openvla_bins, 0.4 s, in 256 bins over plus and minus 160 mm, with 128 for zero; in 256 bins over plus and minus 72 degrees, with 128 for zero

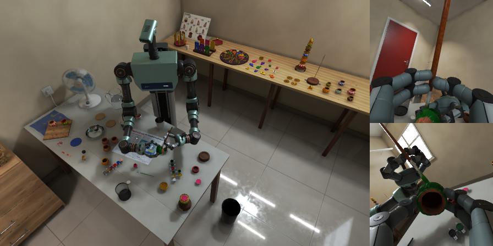R -184 181 1488, 99 6 -15, -9 97 -23, 37, tips 0 -28 146, 12 26 146, -12 27 146. L -132 121 1414, -85 6 -52, -36 -79 50, 1, tips 0 10 129, 12 -7 130, -12 -9 131. Base. Camera 1377, -3 -69 -72

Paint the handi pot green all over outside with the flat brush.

128 128 128 205 133 116 44 128 128 128 128 128 128 128 128 128 129 126 131 125 127 129 0 128 128 128 128 128 128 128 128 128 128 128 128
